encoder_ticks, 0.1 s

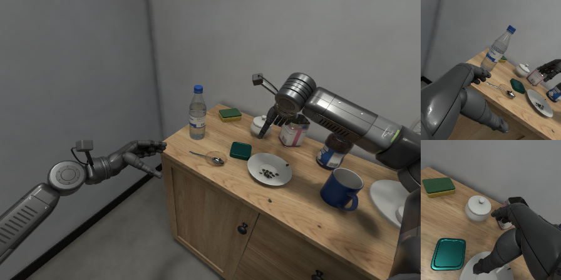R joints 78 77 -61 103 51 -86 91, 520 -496 124, 22 11 -97, 45 -89 0, 96, tips 15 -12 123, 21 106 124, 3 107 125, -12 107 122, -28 104 102. L joints 65 17 -62 76 106 -33 23, 556 -129 90, -36 -87 -35, -91 40 -6, 96, tips 15 10 124, 21 -103 125, 4 -103 125, -13 -104 122, -28 -102 103. Torso joints 204. Camera 140 -45 500, 67 -40 -63, -47 -88 6
2937,2922,1352,3226,2628,1069,3083,96,15,-12,123,21,106,124,3,107,125,-12,107,122,-28,104,102,2785,2245,1343,2916,3249,1678,2307,96,15,10,124,21,-103,125,4,-103,125,-13,-104,122,-28,-102,103,204

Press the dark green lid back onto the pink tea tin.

2909,2885,1327,3220,2622,1151,3011,96,15,-12,123,21,106,124,3,107,125,-12,107,122,-28,105,102,2786,2245,1343,2917,3249,1679,2308,96,15,10,124,21,-103,125,4,-103,125,-13,-104,122,-28,-102,103,204
